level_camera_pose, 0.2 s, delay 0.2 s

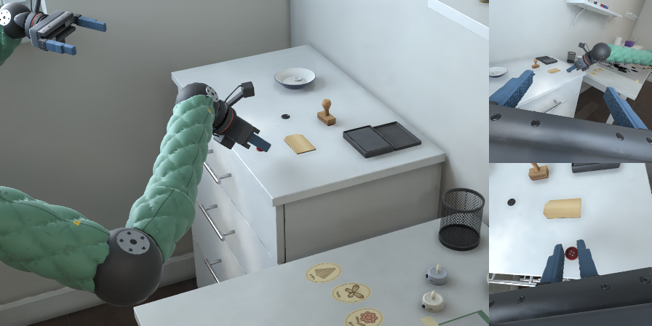R -5 881 1552, 59 69 41, 57 0 -82, 21. L -399 705 1769, 89 7 -45, -45 9 -89, 110. Camera 928, -2 51 86, 100 5 0
R499720638559569541557500418021 L400676692589507455455509411110

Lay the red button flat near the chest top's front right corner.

R501723626561569539554500416019
